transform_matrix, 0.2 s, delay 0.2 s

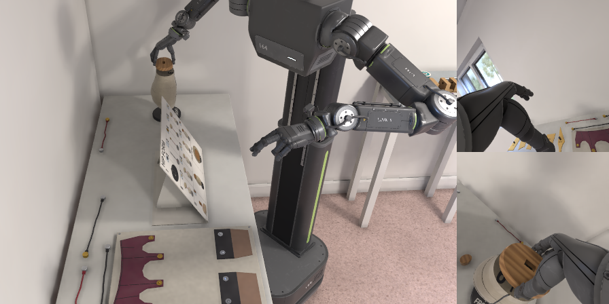R 98 -623 268, 6 6 -100, 83 -56 2, 68, tips 13 0 105, 18 81 107, 3 80 105, -11 78 102, -23 79 90. L 470 260 463, 50 -35 -79, -81 14 -57, 81, tips 13 10 103, 20 -89 104, 5 -89 105, -8 -33 56, -18 -33 50. Base. Camera 1168 784 1124, -58 -54 -60, -70 71 4
right matrix: 0.555 0.829 0.061 0.098 0.827 -0.559 0.060 -0.623 0.084 0.017 -0.996 0.268; gripper: 0.068; thumb: 0.013 0.000 0.105; index: 0.018 0.081 0.107; middle: 0.003 0.080 0.105; ring: -0.011 0.078 0.102; little: -0.023 0.079 0.090
left matrix: -0.311 -0.808 0.500 0.470 -0.927 0.141 -0.349 0.260 0.211 -0.572 -0.793 0.463; gripper: 0.081; thumb: 0.013 0.010 0.103; index: 0.020 -0.089 0.104; middle: 0.005 -0.089 0.105; ring: -0.008 -0.033 0.056; little: -0.018 -0.033 0.050
base: 0.000 0.000 0.000

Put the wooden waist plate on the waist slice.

right matrix: 0.556 0.829 0.060 0.098 0.827 -0.559 0.060 -0.623 0.083 0.016 -0.996 0.256; gripper: 0.053; thumb: 0.011 0.017 0.105; index: 0.018 0.078 0.107; middle: 0.004 0.070 0.105; ring: -0.011 0.075 0.103; little: -0.023 0.079 0.091
left matrix: -0.311 -0.809 0.499 0.470 -0.926 0.140 -0.350 0.260 0.213 -0.571 -0.793 0.463; thumb: 0.013 0.010 0.104; ring: -0.009 -0.033 0.055; little: -0.017 -0.033 0.050
